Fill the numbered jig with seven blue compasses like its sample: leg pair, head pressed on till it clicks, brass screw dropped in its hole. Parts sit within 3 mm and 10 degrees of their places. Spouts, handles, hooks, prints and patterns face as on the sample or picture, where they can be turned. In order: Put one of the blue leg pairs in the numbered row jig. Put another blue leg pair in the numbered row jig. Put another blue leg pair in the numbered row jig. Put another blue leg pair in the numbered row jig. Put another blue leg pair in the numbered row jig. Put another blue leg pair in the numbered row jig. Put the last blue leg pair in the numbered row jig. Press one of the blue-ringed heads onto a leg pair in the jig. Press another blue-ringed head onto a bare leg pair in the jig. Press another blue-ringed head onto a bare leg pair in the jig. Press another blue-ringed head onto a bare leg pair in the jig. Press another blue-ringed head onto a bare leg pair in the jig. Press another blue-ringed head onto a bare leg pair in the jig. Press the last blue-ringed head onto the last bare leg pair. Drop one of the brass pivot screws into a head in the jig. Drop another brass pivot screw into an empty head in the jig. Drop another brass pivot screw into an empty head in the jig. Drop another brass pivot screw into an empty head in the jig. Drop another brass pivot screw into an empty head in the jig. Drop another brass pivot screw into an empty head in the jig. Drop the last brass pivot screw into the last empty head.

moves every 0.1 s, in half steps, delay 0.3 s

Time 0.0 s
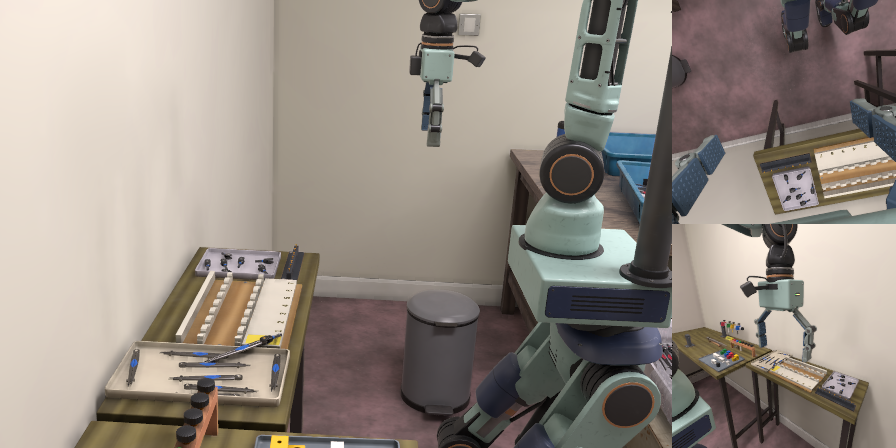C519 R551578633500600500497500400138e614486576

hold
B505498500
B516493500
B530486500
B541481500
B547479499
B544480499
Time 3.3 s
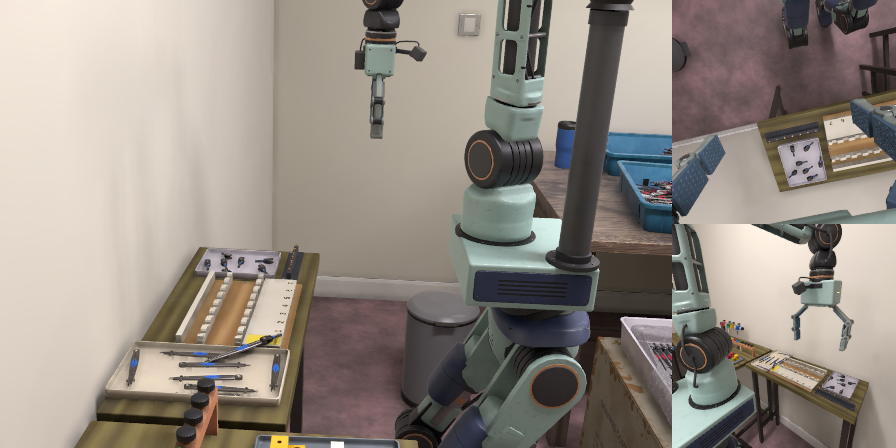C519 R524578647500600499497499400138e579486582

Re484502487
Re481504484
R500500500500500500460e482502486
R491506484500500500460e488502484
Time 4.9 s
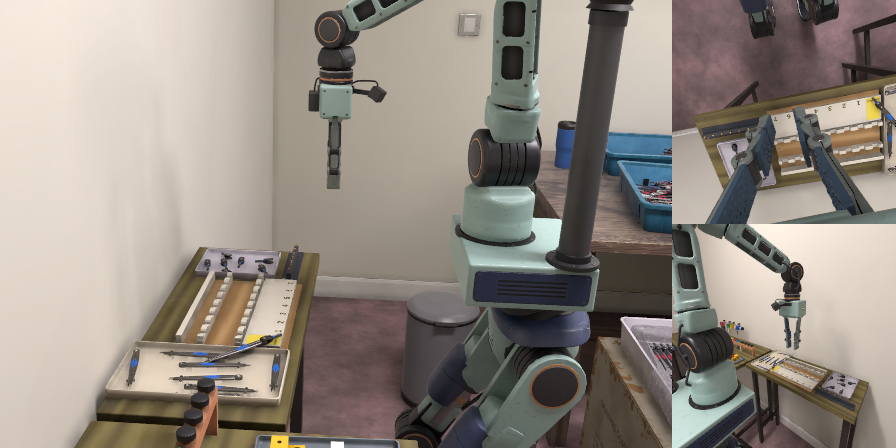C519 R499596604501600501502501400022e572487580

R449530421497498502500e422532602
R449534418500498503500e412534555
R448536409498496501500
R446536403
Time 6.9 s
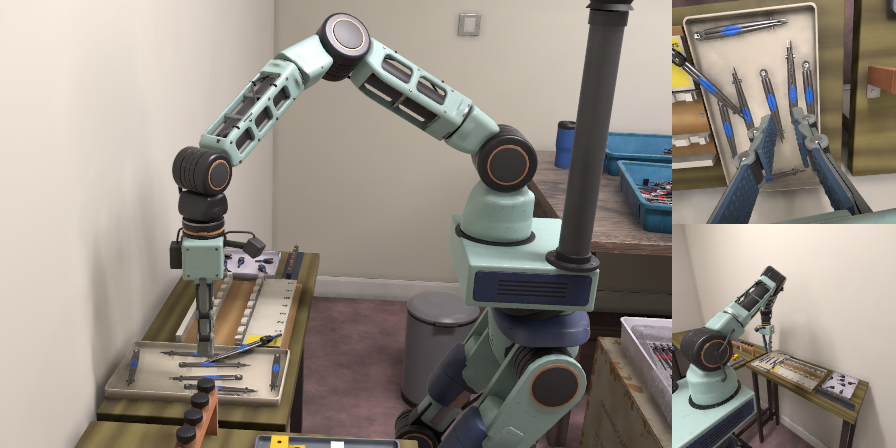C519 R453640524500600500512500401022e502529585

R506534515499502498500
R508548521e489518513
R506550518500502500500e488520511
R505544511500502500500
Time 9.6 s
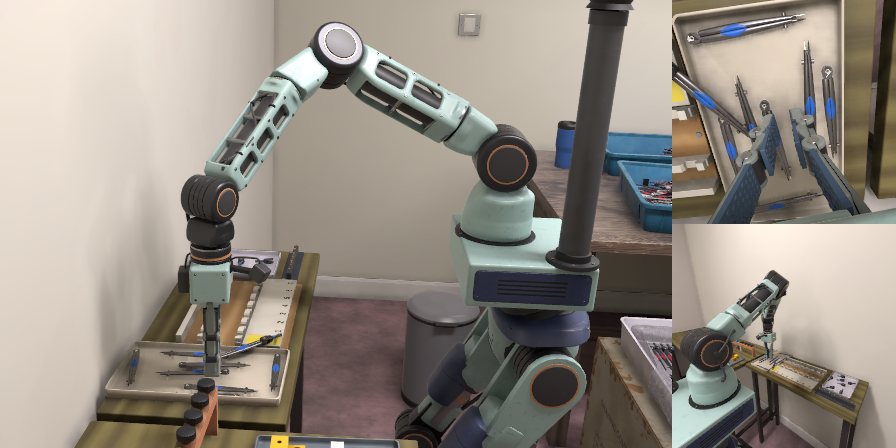C519 R453650529500600500510500400018e500532587

R487520506
hold
hold
R500500500
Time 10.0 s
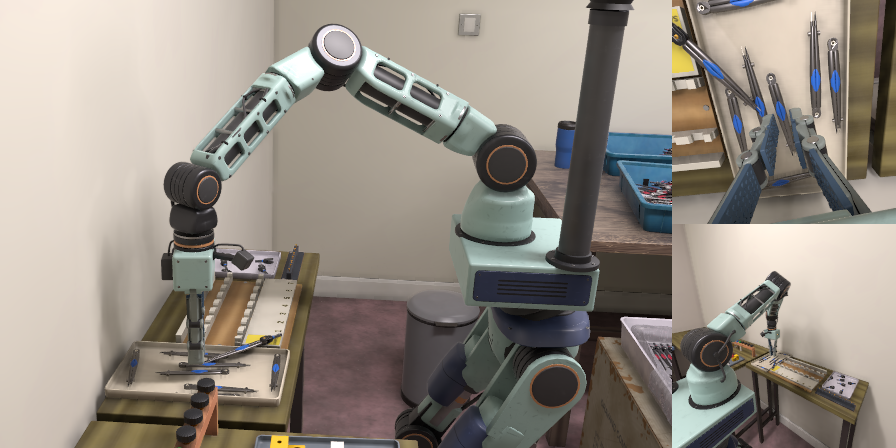C519 R446650532500600500511500401018e498536588

R500502497
R506510491
R510520486
R507522490
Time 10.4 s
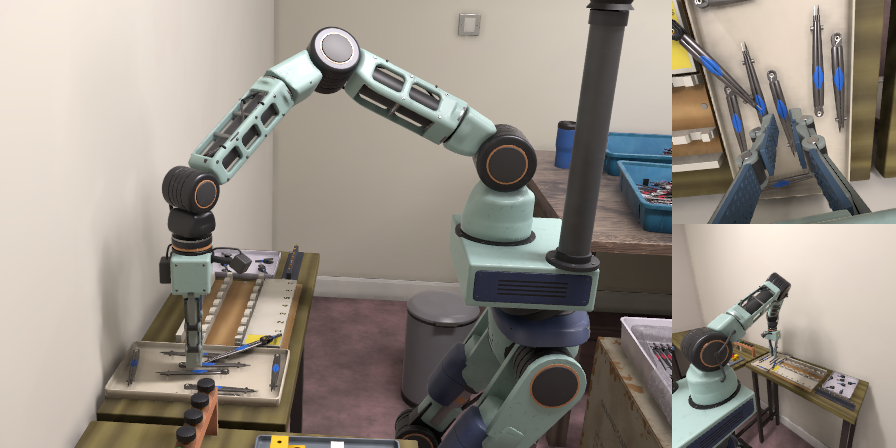C519 R446650532500600500511500401018e498536588

R501518494
R494512495
R489504491
R486504490
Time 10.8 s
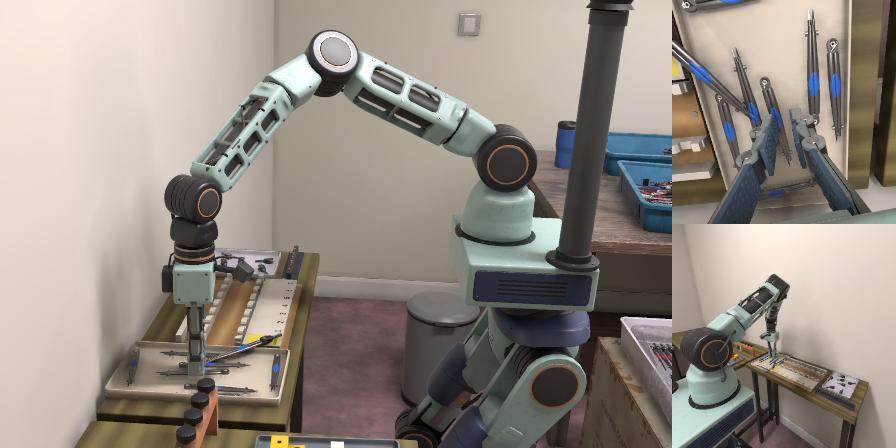C519 R448654530500600500511500401018e497538586

R486502490
R491488494e498504504
R497474500
R498472511
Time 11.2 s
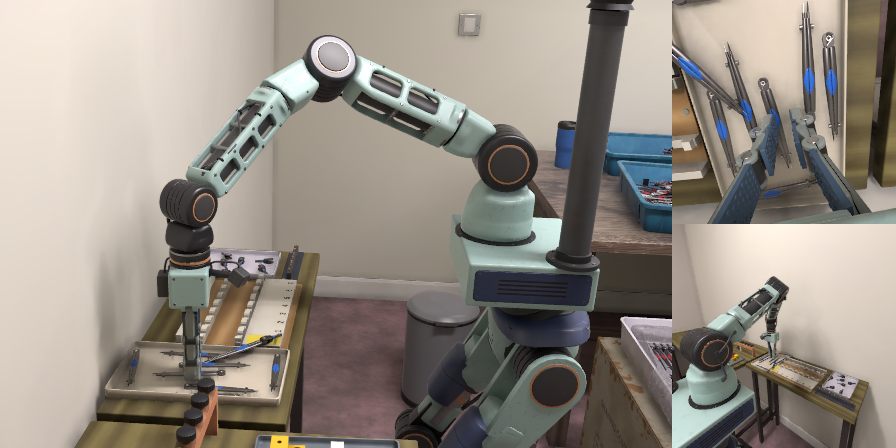C519 R445654528500600500511500401018e496540584

R499482516
R496492512
hold
hold
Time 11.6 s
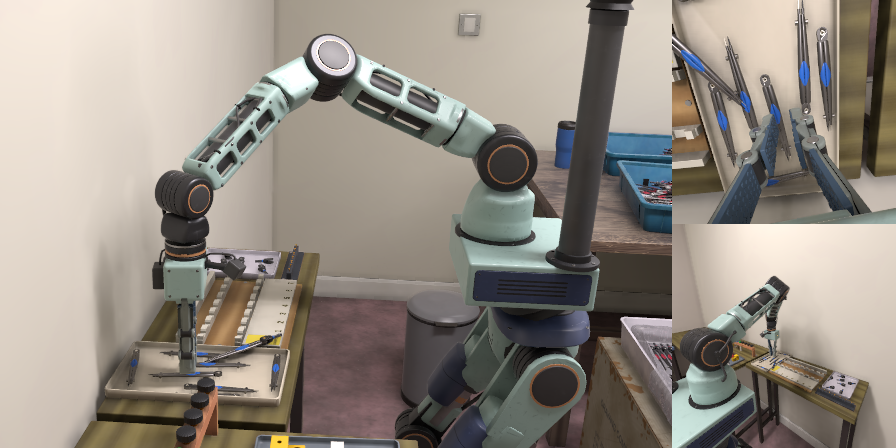C519 R444650529500600500511500401018e497538586

hold
R507508503
R512518504
R508522501
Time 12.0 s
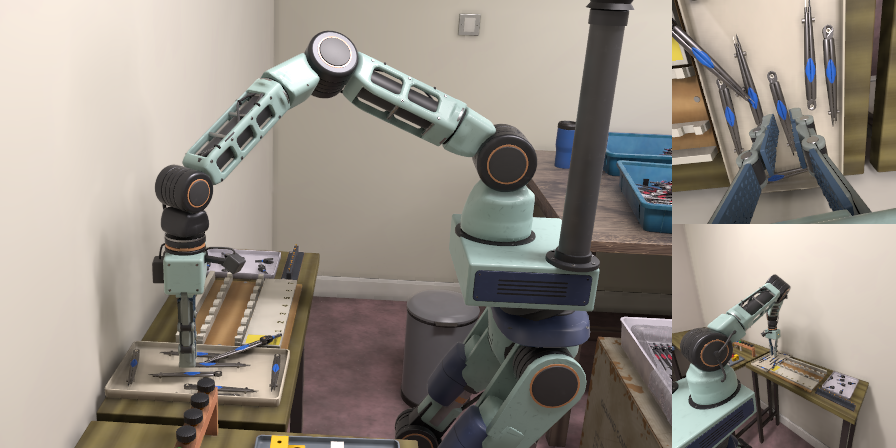C519 R444649530500600500510500401017e497537587

R502518499
R500512500
hold
hold
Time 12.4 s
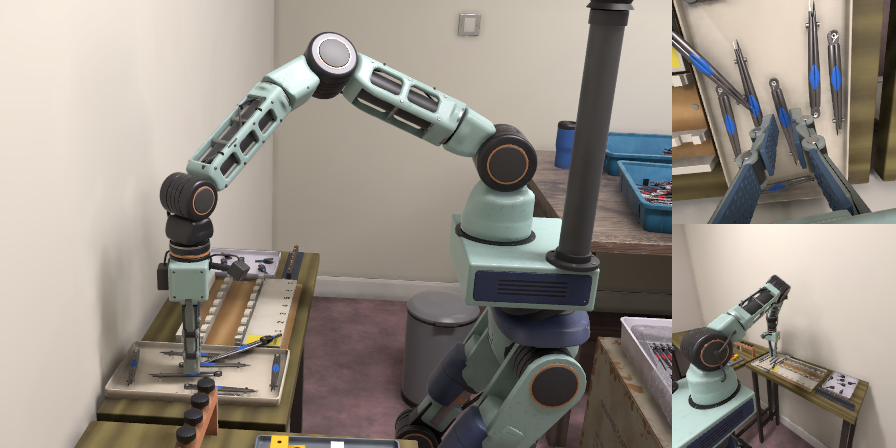C519 R446653531500600500511500401017e497538586

hold
R500502500
R500506500
R500510500
R499512498
R500512500
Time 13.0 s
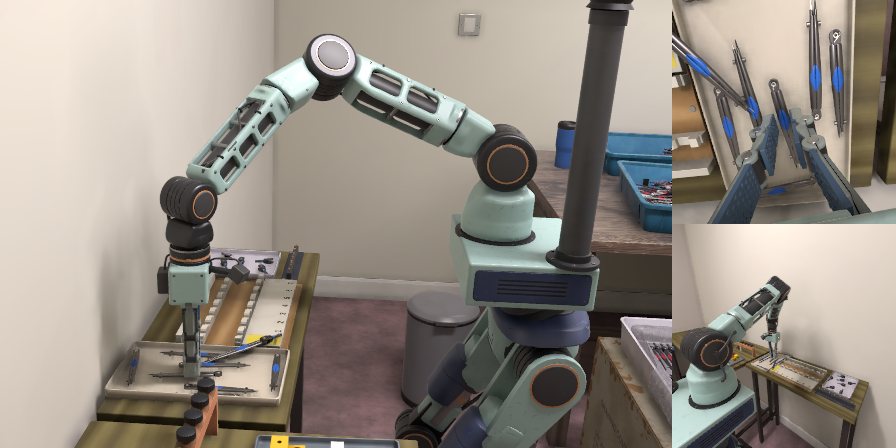C519 R446654531500600500511500401018e497539586

R500512500
R500500500
hold
hold
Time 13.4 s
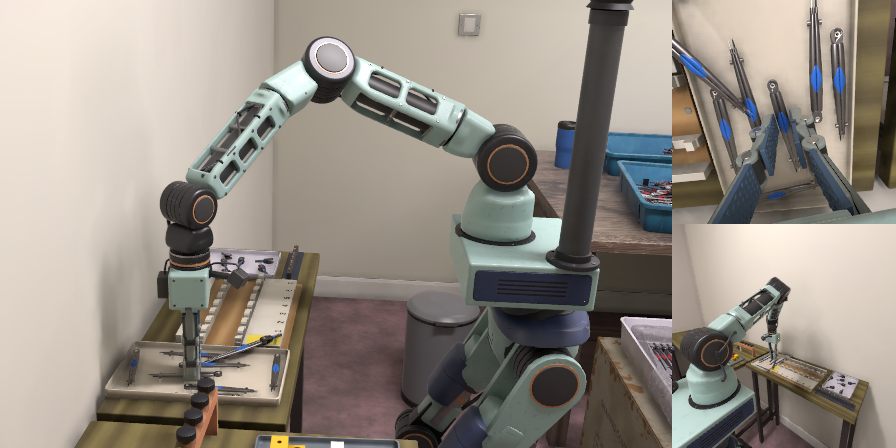C519 R446656531500600500511500401017e496540586

hold
hold
hold
R500500500500500500491
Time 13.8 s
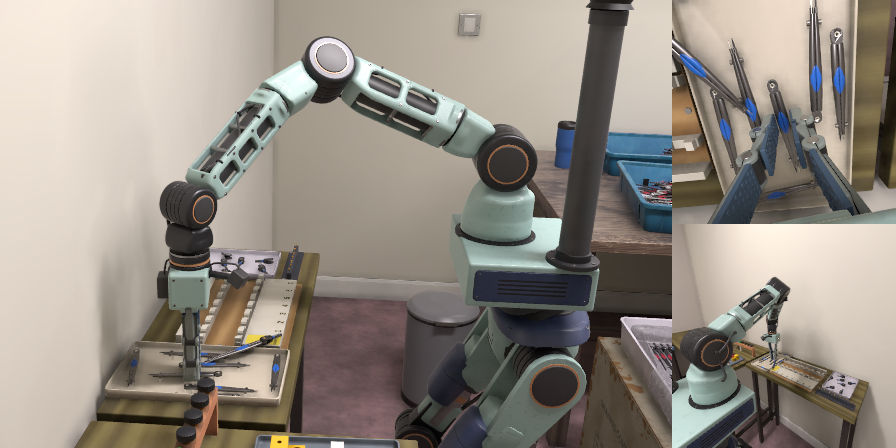C519 R446656531500600500511500401018e496540586

hold
hold
hold
hold
hold
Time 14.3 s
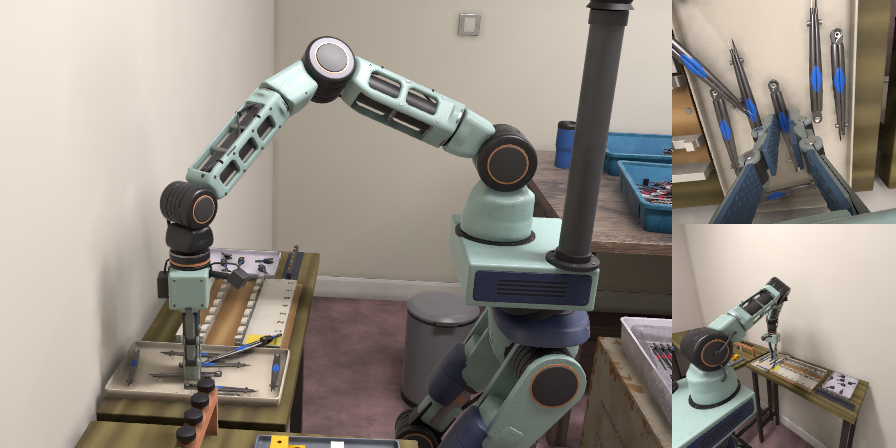C519 R446656531500600500511500401013e496540586

R500494500
R500482500
R500462503
R502436506500502500500
R509424523500506500500
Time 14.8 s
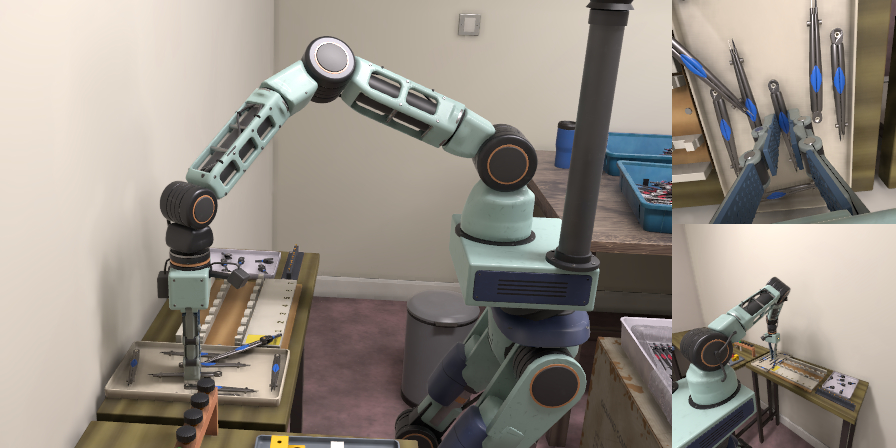C519 R446655531500600500511500401013e497538586

R523432560500508497500
R533456594500510497500e541444572
R540480611499512498500e546450578
R541502613500512500500e543460570
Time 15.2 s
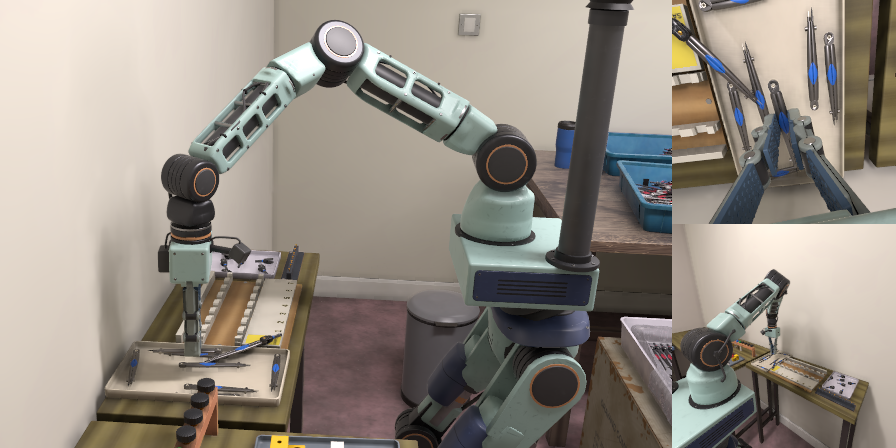C519 R447641534499600500508500400013e503527592

R539524603502510499500
R531538581502510499500
R518546549502508499500
R506538515
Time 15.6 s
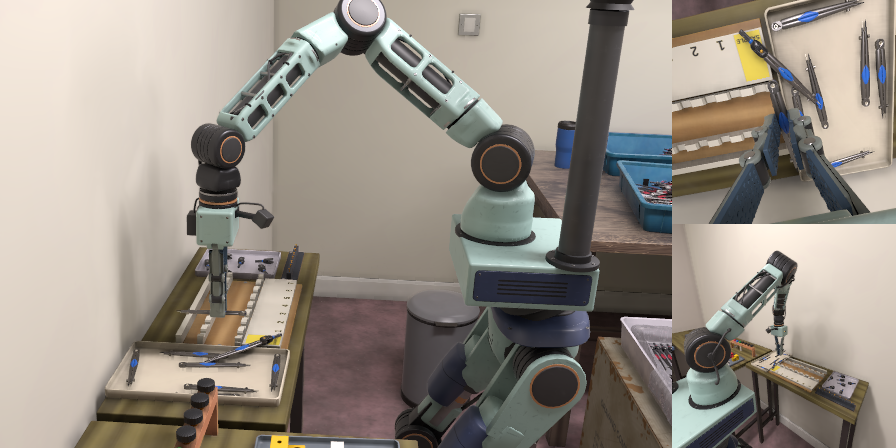C519 R456638558499600499499499400013e512518607

R501522502502502499500
hold
hold
hold
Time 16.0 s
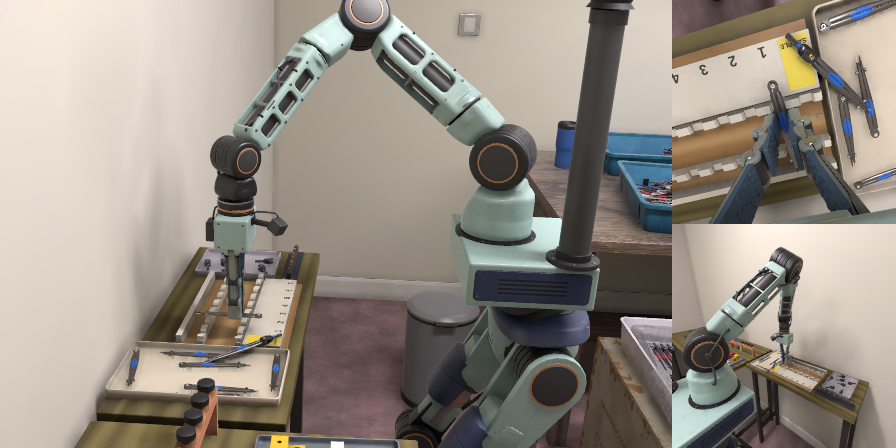C519 R459647567500600500495500400013e511520609

R491506504
R483514510
R486520508
R492518503
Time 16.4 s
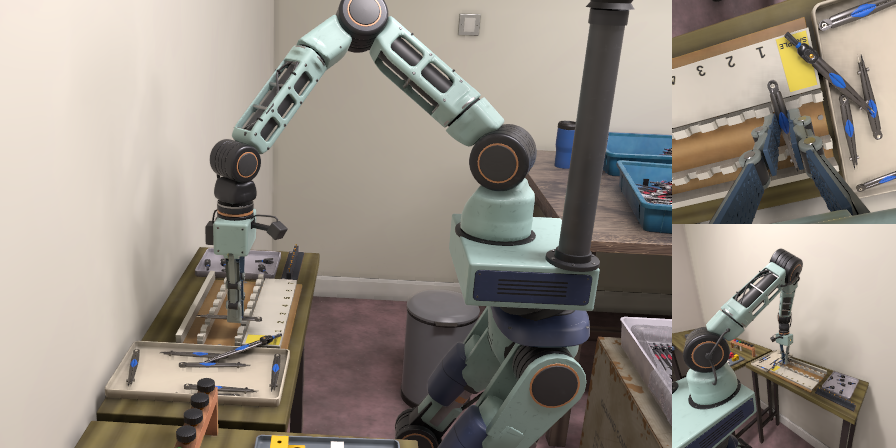C519 R459647567500600500494500400013e511520609

hold
R500502500
hold
R500500500
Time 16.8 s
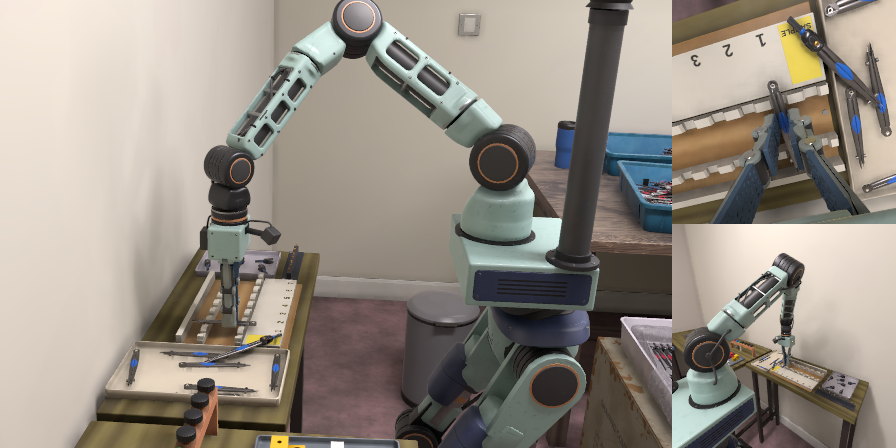C519 R456651568500600500494500400013e509523609

hold
R500504500
R500510500
R500512500
R500500500
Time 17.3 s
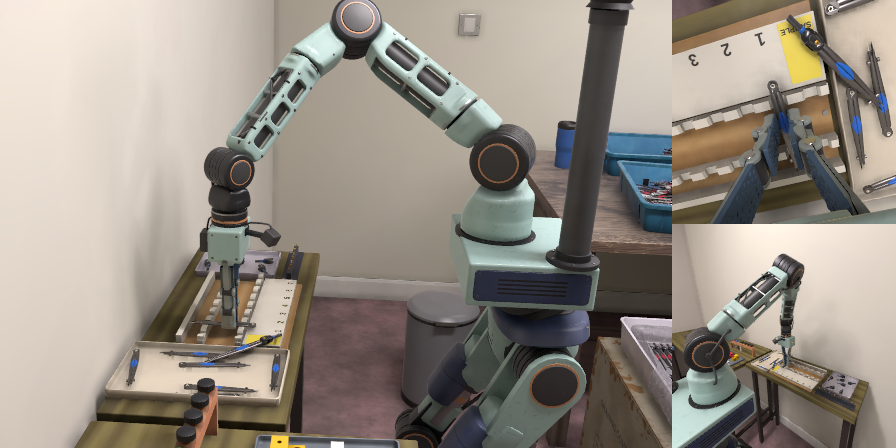C519 R456651568500600500494500400013e509523609

hold
hold
hold
hold
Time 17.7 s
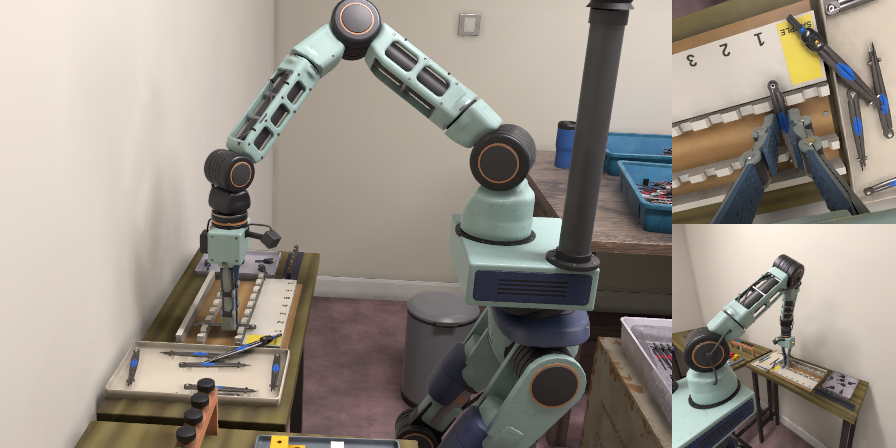C519 R456652568500600500494500400013e508523609

hold
R500500500500500500510
R500500500500500500505
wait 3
R500488500
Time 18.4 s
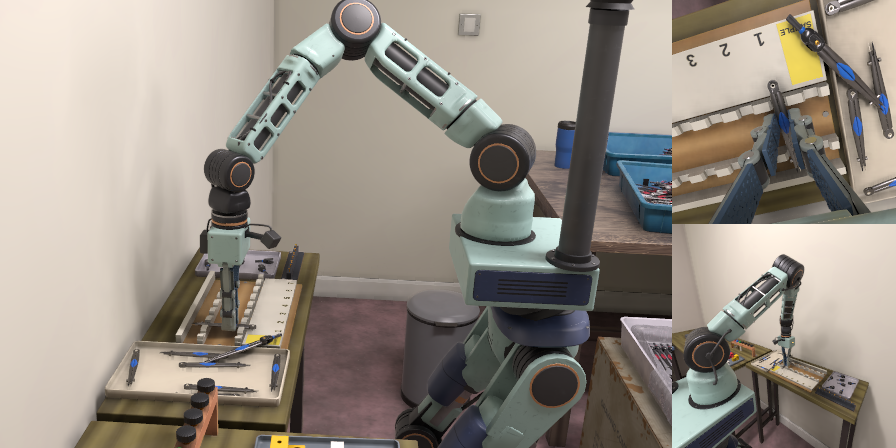C519 R456652568500600500494500400018e508524609

R500474500
R500468497500486500500
R500470493500466500500
R501472484500448500500
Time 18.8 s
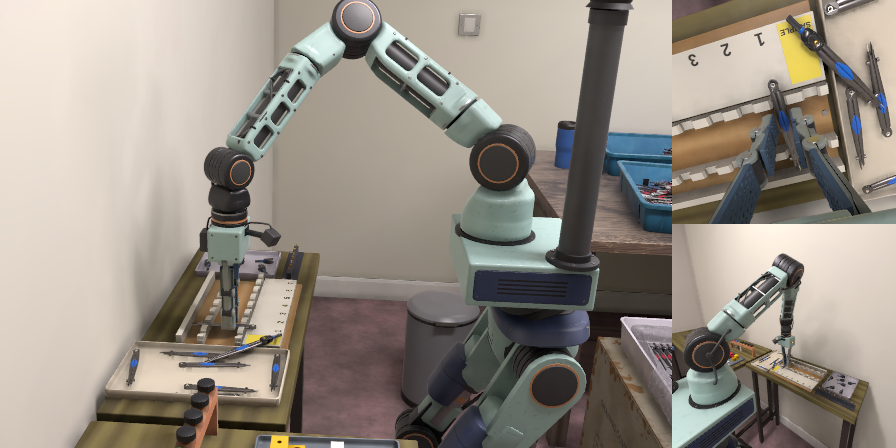C519 R456649568500600500494500400018e510522609

R501474474500438500500
R502480464500432500500e494512509
R501488460500432500500e487518506
R501496460500432500500e484520499
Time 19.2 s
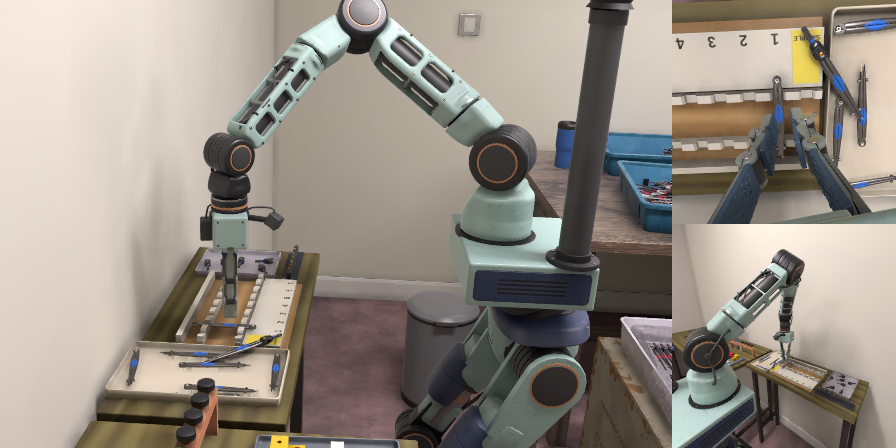C519 R457642565500600500529500404018e511521611

R502498457500432500500e484520494
R502500457500432500500e484522494
R502500457500430500500e481524494
R503500459500432500500e483522493
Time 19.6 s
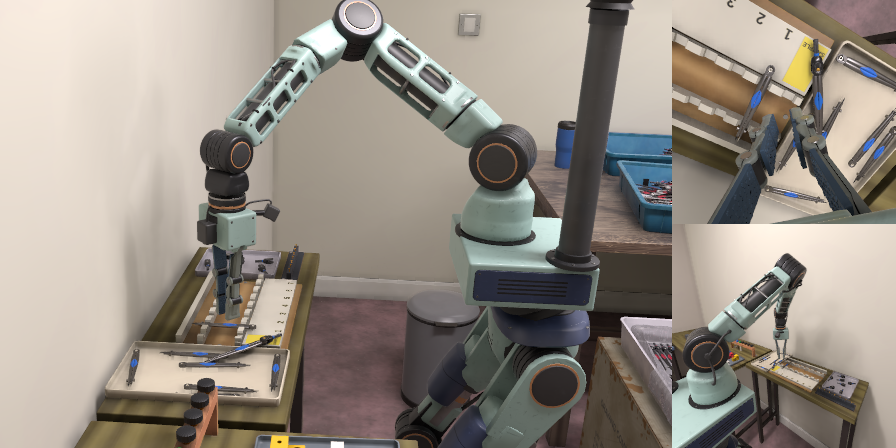C519 R457641556500600500573500432018e508525611

R502500457498430501500e483522490
R503500456498432501500e483524490
R503500456501432502500e482524488
R501500460501432502500
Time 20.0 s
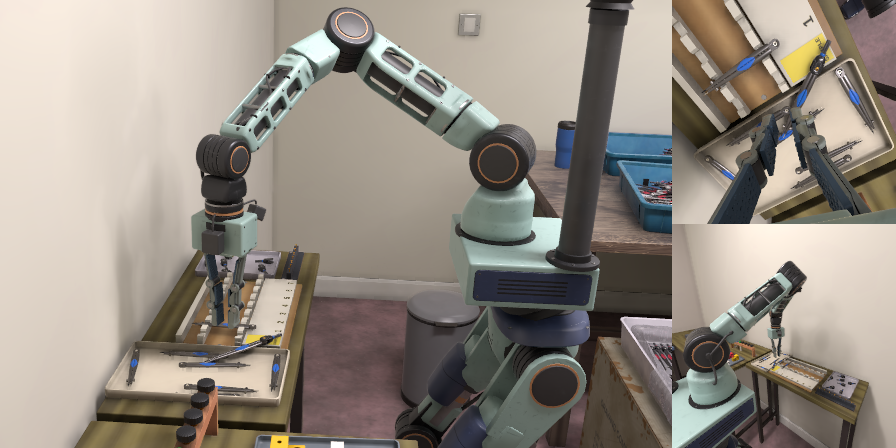C519 R457641547500600500598499479018e504530609

R502500457500430500500
R502500457498432501500
R503500459498432501500
R503502459500434500500e484528482
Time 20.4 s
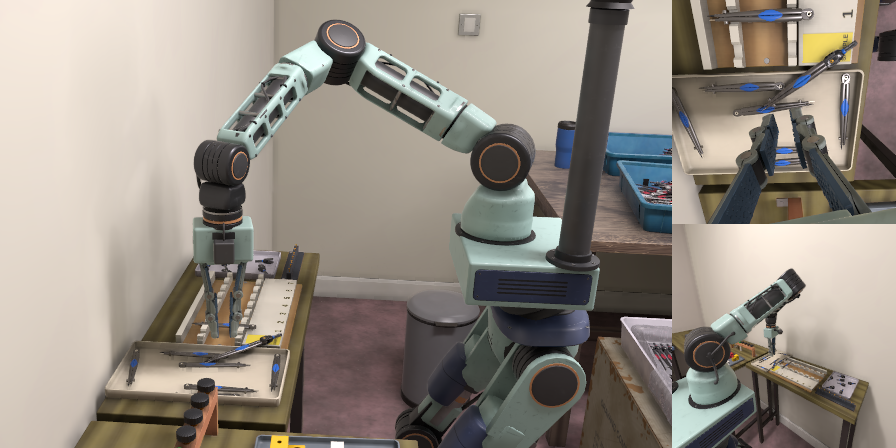C519 R458641537500600500595500531018e500535605

R503504459501432502500e483530480
R503508459501432502500e485528479
R502514462498432501500
R501524470500434500500
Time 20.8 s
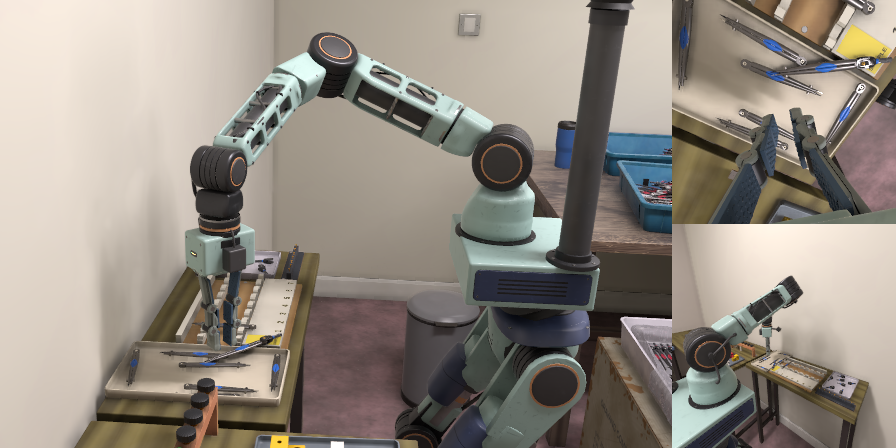C519 R458641528500600500567500574018e497541601

R499528478500438500500
R501526487498452501500
R499520496498466501500
R500510500498482501500
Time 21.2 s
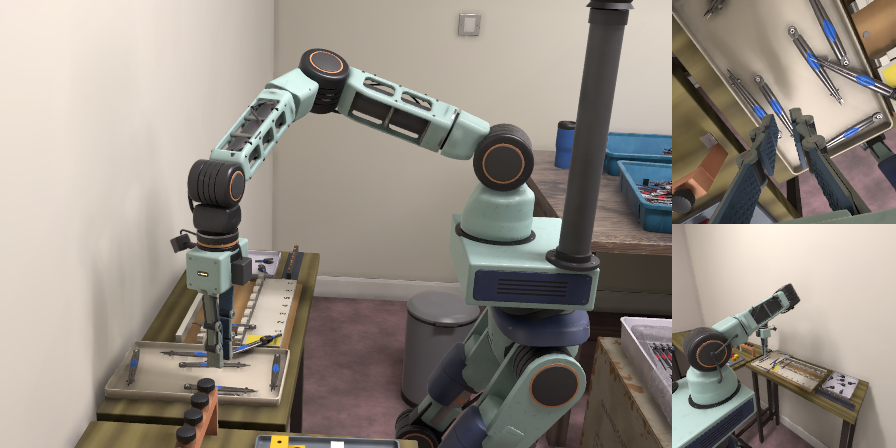C519 R458646521501600500523499597018e493548596

R500504500500494500500
hold
hold
R496512515e498510511
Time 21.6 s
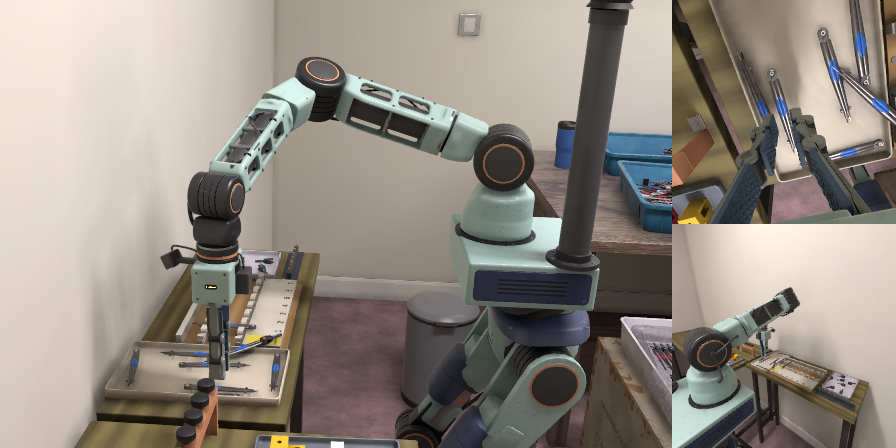C519 R458648521500600500506500600018e493550596

R494524526e498516521
R494528519
R497524510
R501514512
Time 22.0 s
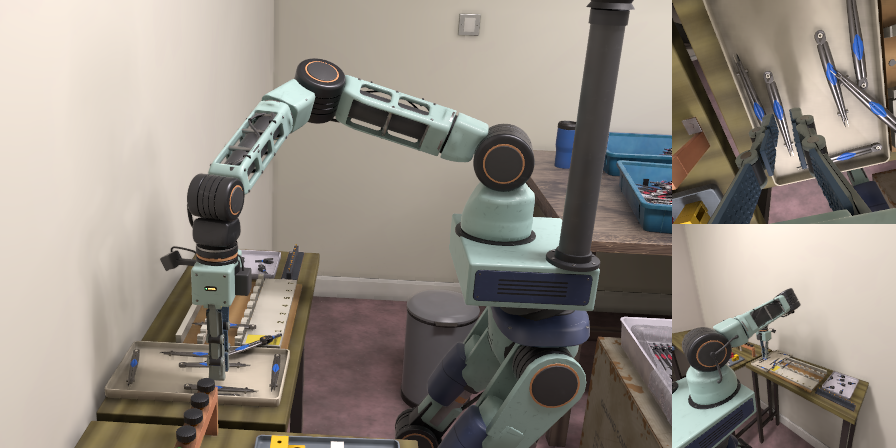C519 R458651523501600500506500600018e493552598

R501502519
R500482514
R502466499
R504472482
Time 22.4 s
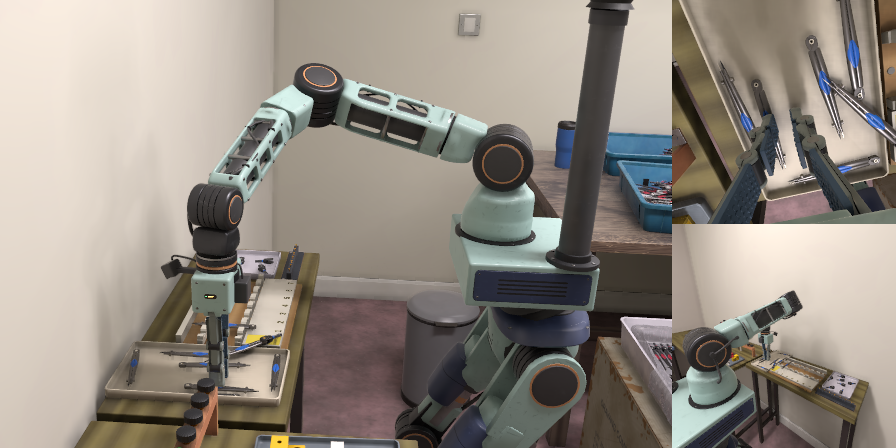C519 R458654527500600500506500600018e493552600

R505488472500498500500
R502496479
hold
hold
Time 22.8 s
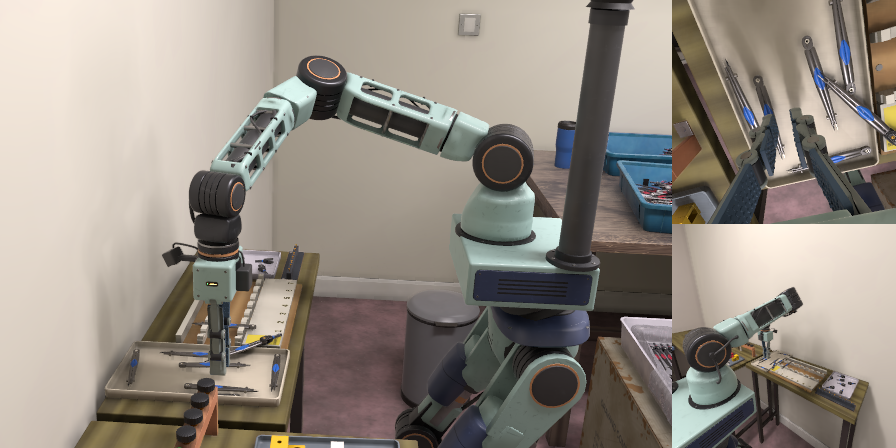C519 R458649524500600500506500600018e493550599

hold
R497516507e497512507
R495528513500502500500e495520506
R495530511e496516505
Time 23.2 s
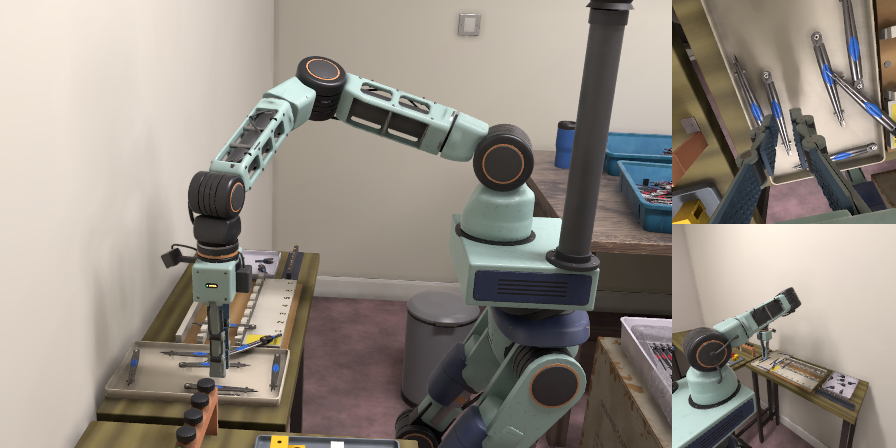C519 R458649523500600500506500600018e493550598

R498522504e498510504
R500510507e500504507
R502500516e503496515
R501484512e505488511
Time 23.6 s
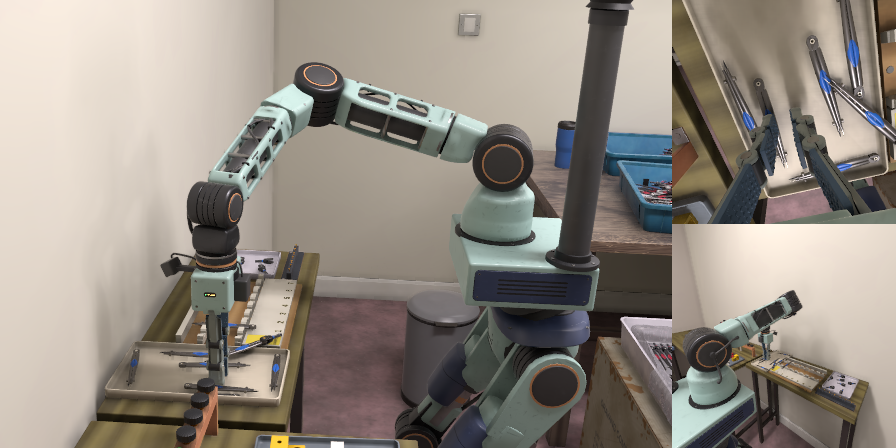C519 R457654525500600500507500600018e492553599

R500468500e506482505
R503470483e502486489
R505484472e498494477
R504496478e497502482
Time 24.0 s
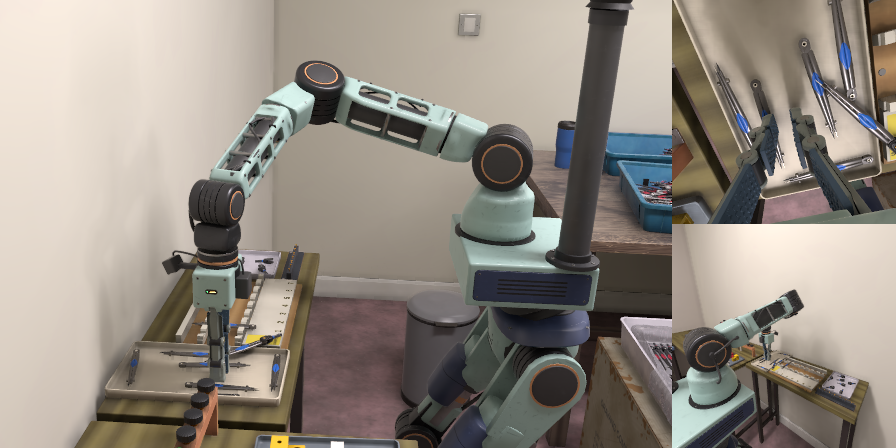C519 R458651527500600500507500600018e493551601

hold
hold
hold
R490518500
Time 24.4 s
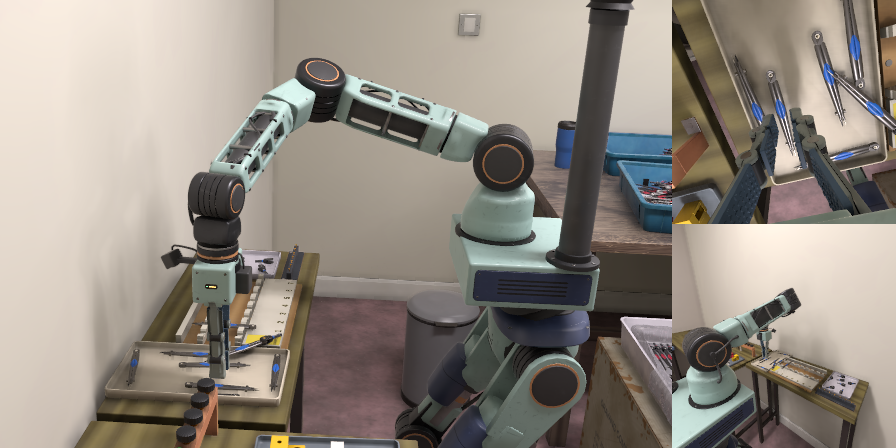C519 R458649522500600500506500600018e493550598

R482532498
R486534498
R496524498
R500512500
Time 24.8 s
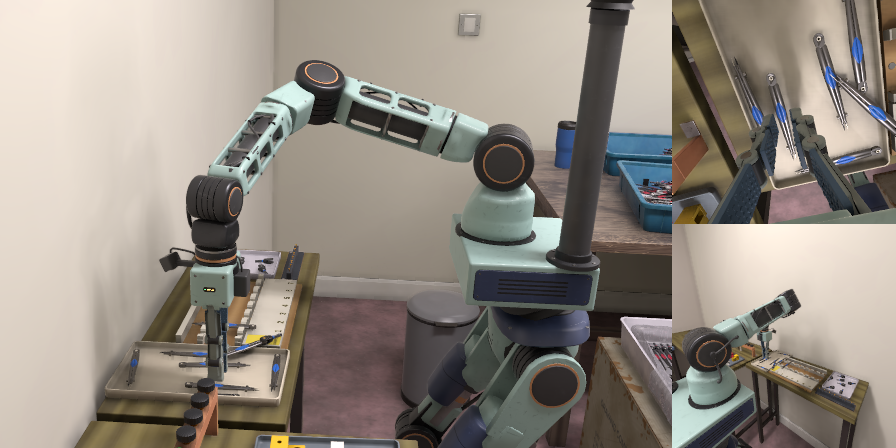C519 R456653522501600500507500600018e492553597

hold
hold
hold
R498502501500500500491
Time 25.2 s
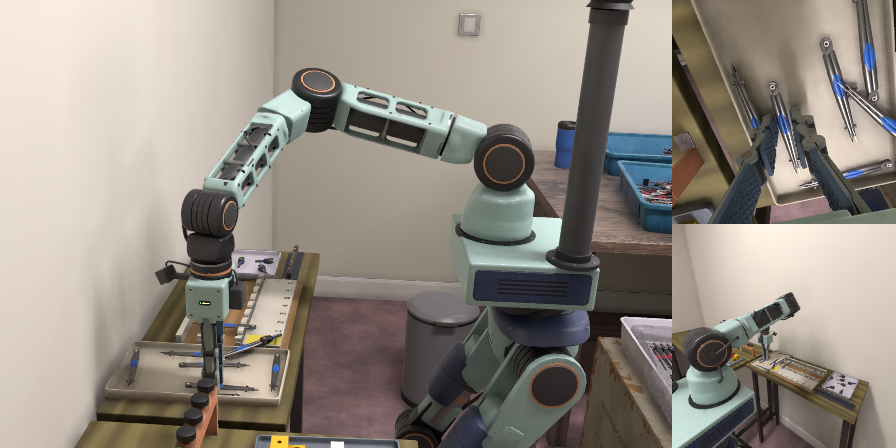C519 R456656522500600500506500600018e491555596

hold
hold
hold
hold
R499500498500500500496
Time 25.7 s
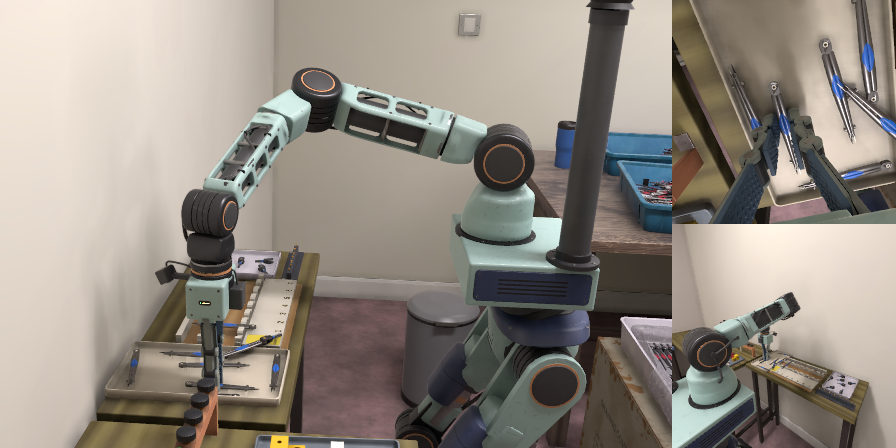C519 R456656522500600500506500600013e491555596

R499492498500500500504
R502478499
R501460502500508500500
R500446503500518500500e509472509
R500442507500534500500e511468512
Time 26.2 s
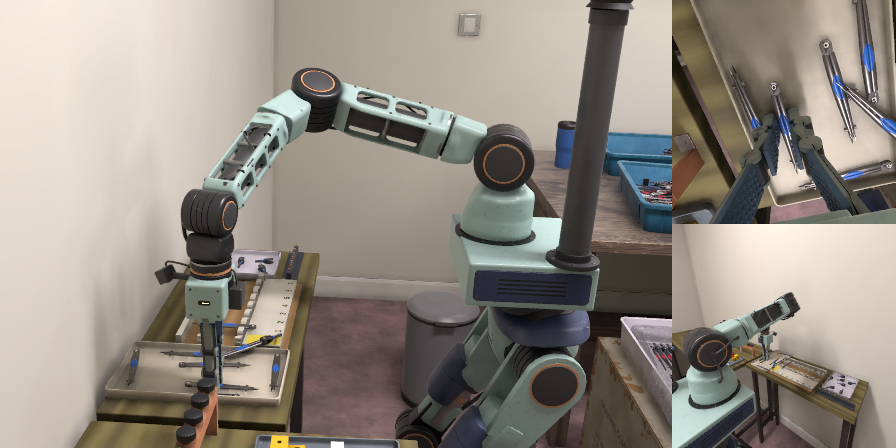C519 R455655522500600500507500600013e492553596

R503448515500554500500e514462512
R504458527499566498500
R502468538500570497500
R501480546500570497500
